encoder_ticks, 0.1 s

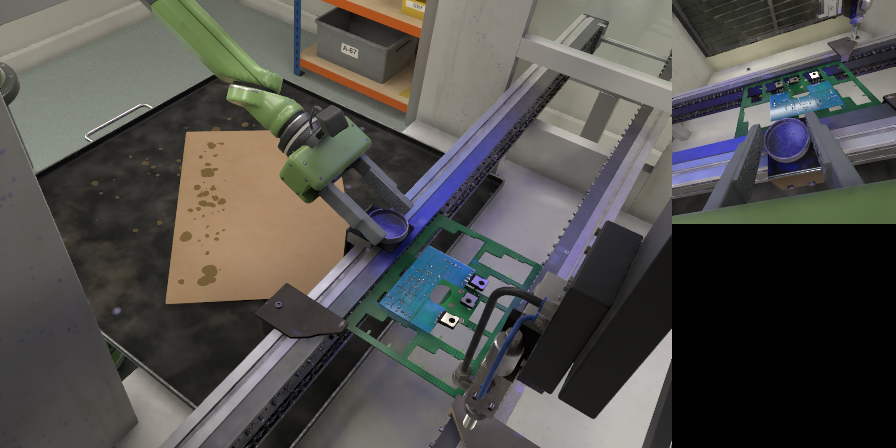R joints -15 59 70 -141 23 -43, 720 140 181, 91 0 -41, 0 -100 0, 51. Camera 918 -303 662, -37 59 -71, 81 58 6
1872,2719,2847,449,2312,1562,51

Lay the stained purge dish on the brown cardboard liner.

1872,2711,2855,449,2312,1562,47
